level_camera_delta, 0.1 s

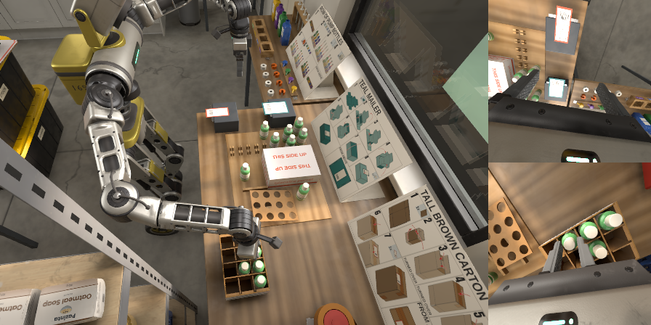R 67 837 228, 26 96 -4, -15 -1 -99, 29. L 2 654 893, 0 100 0, -8 0 100, 110. Base. Camera 948, 3 84 55, 100 -4 0

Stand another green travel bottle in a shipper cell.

R498473524500498500500 L500500500 B500500500
